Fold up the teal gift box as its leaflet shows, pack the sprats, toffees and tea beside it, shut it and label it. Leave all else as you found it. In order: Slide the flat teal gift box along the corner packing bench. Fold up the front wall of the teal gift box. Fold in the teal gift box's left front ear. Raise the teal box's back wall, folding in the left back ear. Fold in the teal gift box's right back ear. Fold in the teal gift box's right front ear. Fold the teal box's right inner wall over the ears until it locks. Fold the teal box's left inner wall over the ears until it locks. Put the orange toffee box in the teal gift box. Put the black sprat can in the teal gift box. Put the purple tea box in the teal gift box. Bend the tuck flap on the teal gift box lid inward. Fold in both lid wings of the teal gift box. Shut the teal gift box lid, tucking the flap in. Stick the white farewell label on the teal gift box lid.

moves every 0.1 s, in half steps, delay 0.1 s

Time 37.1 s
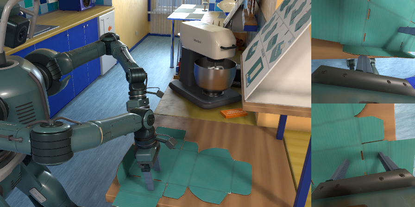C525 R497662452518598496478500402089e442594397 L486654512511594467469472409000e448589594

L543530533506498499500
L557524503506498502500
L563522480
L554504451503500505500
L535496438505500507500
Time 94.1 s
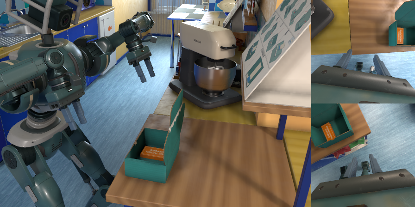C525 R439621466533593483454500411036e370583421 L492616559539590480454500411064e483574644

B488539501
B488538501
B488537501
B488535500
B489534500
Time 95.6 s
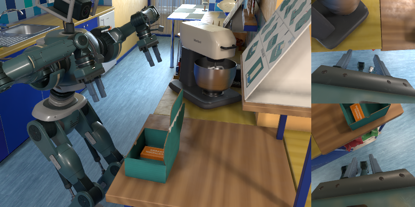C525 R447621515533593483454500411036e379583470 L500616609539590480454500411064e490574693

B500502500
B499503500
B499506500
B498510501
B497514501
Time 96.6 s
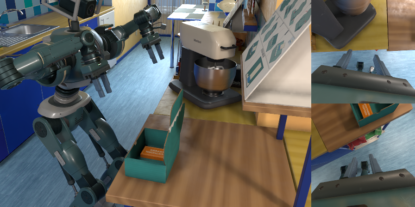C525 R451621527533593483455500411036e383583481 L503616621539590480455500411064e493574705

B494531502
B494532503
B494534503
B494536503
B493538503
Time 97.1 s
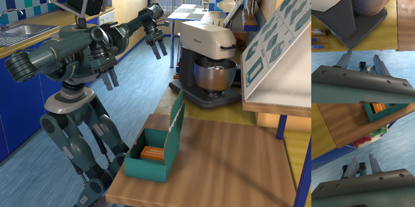C525 R456621544533593484456500410036e389583497 L508616638539590481455500410064e497574723

B493538503
B493539503
B493540503
B492540503
B493539503
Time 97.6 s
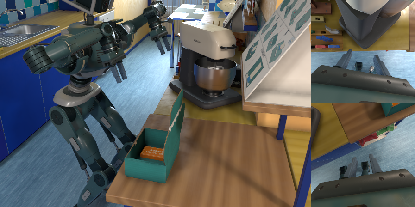C525 R463621565534593484457500410036e397583518 L514616660539590481456500410064e502574744

B493538503
B493537503
B493536503
B494534503
B494532503
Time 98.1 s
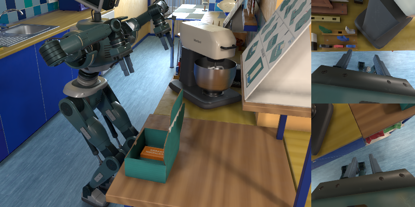C525 R469621586534593484458500409036e403583538 L519616681540590481457500409064e506574765

B494530502
B495528502
B496525502
B496522502
B496519502
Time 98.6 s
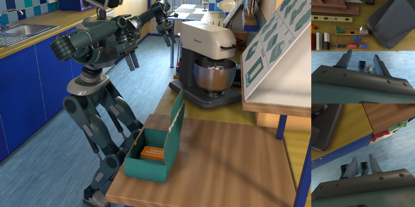C525 R474621602534593485459500409036e409583553 L523616698540590482458500409064e509574782

B497515501
B498512501
B499509501
B499506501
hold
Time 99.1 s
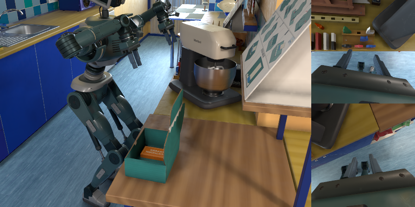C525 R477621610534593485459500409036e411583561 L524616706540590482459500409064e511574790

hold
hold
hold
hold
B500500498
B503503488
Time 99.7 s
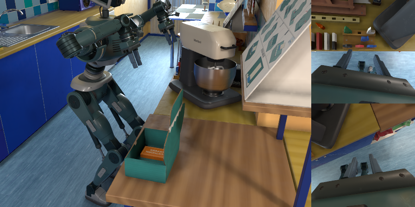C525 R477621610534593485459500409036e411583561 L525616706540590482459500409064e511574790

B508506470
B513510454
B515512444
B514511446
B512509455
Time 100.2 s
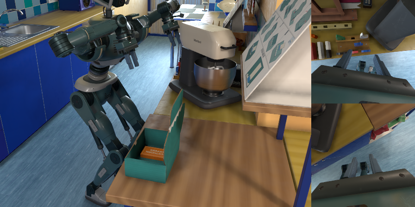C525 R472621606532593481448500414036e401583565 L531616695537590477448500415064e528574780

B508506471
hold
hold
hold
hold
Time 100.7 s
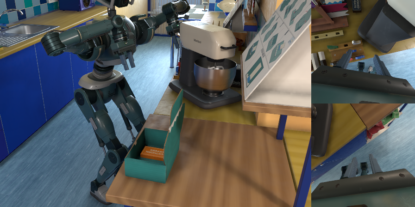C525 R468621602530593478441500419036e393583569 L535616686535590474440500420064e539574771

hold
hold
L511488512497498500506
L524474525495498503510
L537458541491496505500
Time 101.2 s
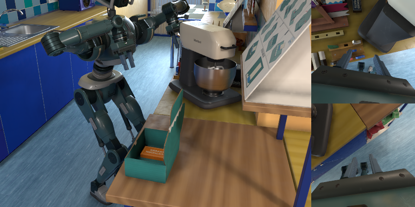C525 R468621602530593478441500419036e393583569 L536615687535590474441500419065e539575773

L548450545489496507500
L561460530489496507500
L573478509489494507500
L583498488491494508500
L588512472491494508500
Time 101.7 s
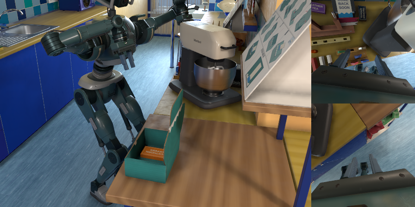C525 R468621603530593478441500419036e393583569 L550605696531589466444488418074e535584784

L589518462491494505500e515494479
L588522456490494502500e517488473
L586522452492496501500
L582526451493496499500
L566522458493496499500
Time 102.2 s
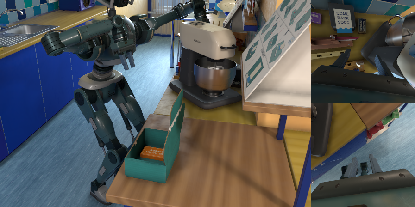C525 R468621603530593478441500419036e393583569 L574610686528588461449479417074e539583777

L545514470494496498500
L524506484
hold
hold
hold
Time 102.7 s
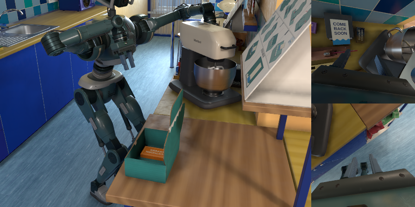C525 R468621602530593478441500419036e393583569 L585613680529586458451476416074e543583771

hold
L510504485497498500500
L523510469496496502500
L540518452493494502500e516490459
L550522440492494501500e519490448
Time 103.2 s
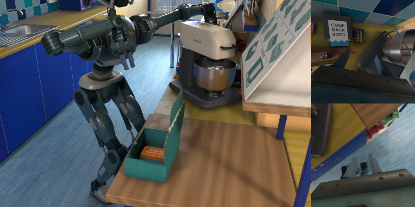C525 R468621603530593478441500419036e393583569 L587614677530585457452474416074e544582769

L551526438493492502500e521494440
L546532445499492504500
L537546461511492506500
L529558475521494509500
L523566485528494510500
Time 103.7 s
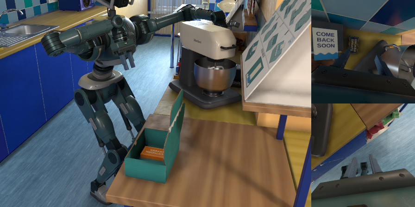C525 R468621602530593478441500419036e393583569 L599623663529586458459472413074e549581752

L517568488531494510500
L516568490531494510500
L518564491529496511500e503514414
L515552491525496510500e498512421
L509536495519496505500
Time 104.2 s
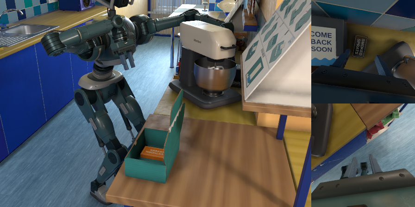C525 R468621602530593478441500419036e393583569 L604641660521597485465493406074e552584731

L504518498
L503504500503500500500
hold
hold
L502514501
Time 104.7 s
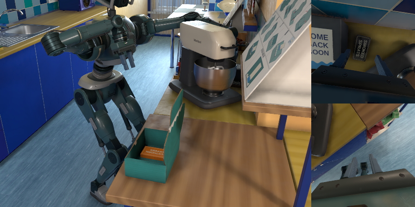C525 R468621603530593478441500419036e393583569 L606646659518598494467500406074e552586723

L504530501499498502500
L506546502500498503500
L506554502
L506554502502500501500
L504544501
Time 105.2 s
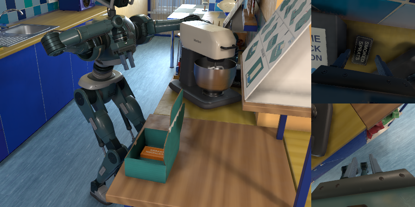C525 R468621602530593478441500419036e393583569 L607655659517598494468500405074e553591722

L501530498
L498520499500500500478
hold
hold
L500500500
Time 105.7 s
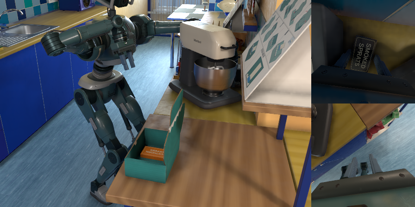C525 R468621602530593478441500419036e393583569 L607662659516599495468500405063e553595721

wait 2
L500500500500500500494
L500494500
L500482500
L500458500
L496434499498500499500e497464510
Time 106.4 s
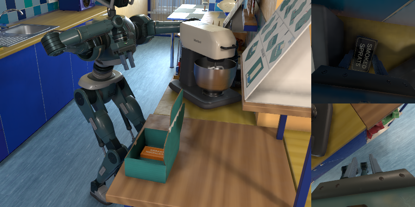C525 R468621602530593478441500419036e393583569 L607661659516599495468500405056e553594721

L490412500495502496500e497452523
L487404503491502495500e494448539
L484406507479504491500
L480414512469506487500
L479418513460506485500
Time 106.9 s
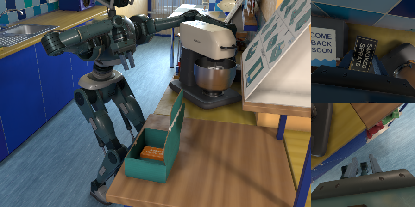C525 R468621602530593478441500419036e393583569 L604639660521597486466494406056e552583730

L474422515457508486500
L466430526466510488500e481500604
L457440542479510491500e475496593
L445456561494510495500
L433468575505510497500
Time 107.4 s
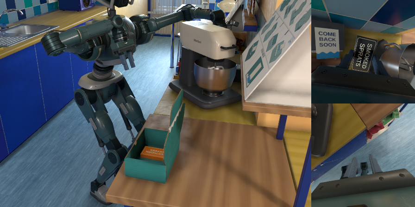C525 R468621602530593478441500419036e393583569 L596619666530584456457471415056e548581758

L426472577511510499500
L419472573513508500500
L412472565512506502500
L407476556512506502500e471502544
L402484546516508500500
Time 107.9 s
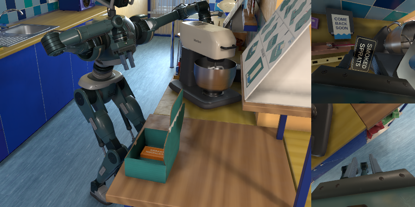C525 R468621602530593478441500419036e393583569 L576610685529586459450477417056e540584777

L398494538521508499500
L396506528527510502500
L391516519530510501500
L390524510527510502500
L395528504522506505500e506458468
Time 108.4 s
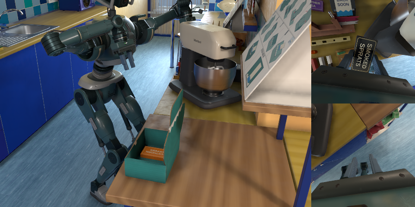C525 R468621603530593478441500419036e393583569 L548610694527593473443493418056e537581780

L418528499515504507500
L439524496509502508500
L467514496
hold
hold
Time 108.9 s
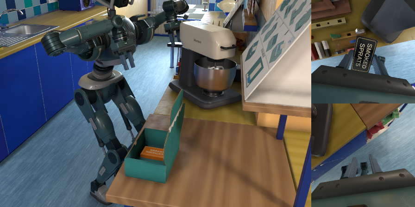C525 R468621602530593478441500419036e393583569 L529616693522596483440500420056e538574773

hold
L500500500
hold
B500501502
B499504504
B499508507
B499512510
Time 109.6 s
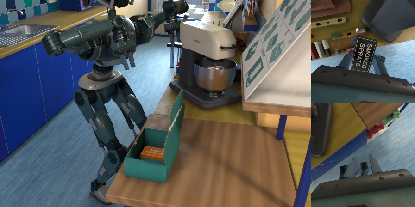C525 R468621603530593478441500419036e394583569 L529616694522596483441500419056e538574774

B499514513
B498517516
B498520519
B498523521
B498525523
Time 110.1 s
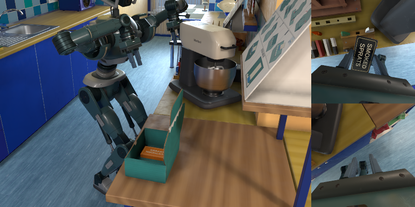C525 R477621612531593480446500416036e405583574 L533616706523596485445500416056e538574787

B497528526
B497530528
B496532530
B496534531
B496536533
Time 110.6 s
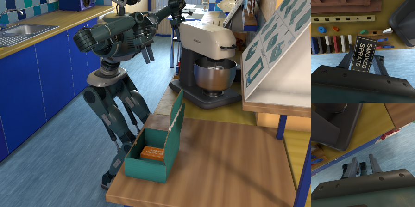C525 R493621631533593483454500411036e425583586 L539616730524596487454500411056e536574810

B496537534
B496538535
B496538536
B495539537
B495539537
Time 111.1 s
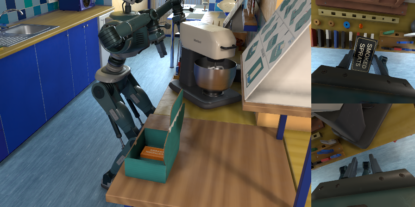C525 R510621657535593487466500406036e449583603 L543616761526596490465500406056e530574840

B495539536
B496540536
B496539536
B496538536
B495537534
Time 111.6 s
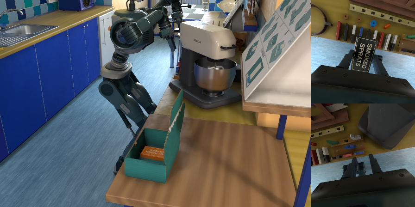C525 R525621687536593492479500402036e471583626 L543616794527596494479500402056e519574871

B496536533
B496534532
B497532530
B497530528
B497528526
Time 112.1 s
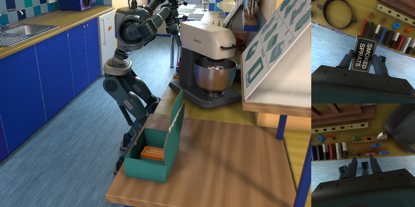C525 R534621715537593497491500400036e489583648 L539616824527596497491499400056e506574897

B497526524
B498524522
B498521519
B498518516
B498514513
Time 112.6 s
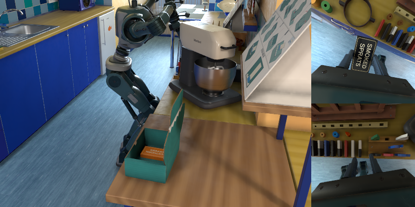C525 R539621736537593500500500400036e499583665 L534616845528596499500499400056e494574915

B499511511
B499508508
B500506505
hold
hold
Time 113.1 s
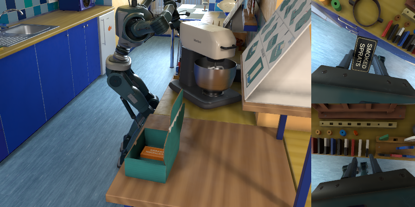C525 R540621745537593501504500400036e503583672 L531616853528596500503500400056e489574922

hold
hold
hold
R518498497500504500516
R540496492500508500533
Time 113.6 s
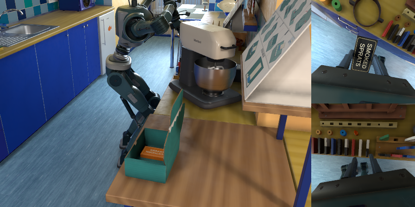C525 R540621745537593501504500400036e503583672 L531616854528596500503500400056e489574922

R564494485498514499500
R582490482500518497535
R591488481500520497500
R592490483500520497523e532492521
R592494483500520497500e532490524
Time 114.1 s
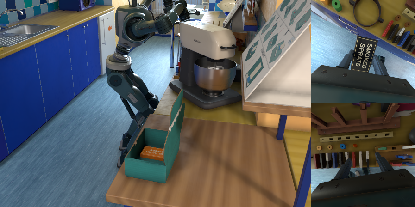C525 R558619741538593496490500400076e509583675 L531616854528596501503500400056e489574922

R593496481500518497512e531488525
R593498481499516494500e532494527
R593500481499516494507
R593502481498516496500
R593502481498514496506
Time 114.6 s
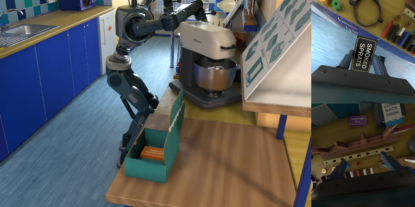C525 R583618736539592489474500403104e518581683 L531616854528596501503500400056e489574922

R592502483499514494500
R589502483499514494500
R573502487498512496500
R552502491498508496500
R527500496500504497500
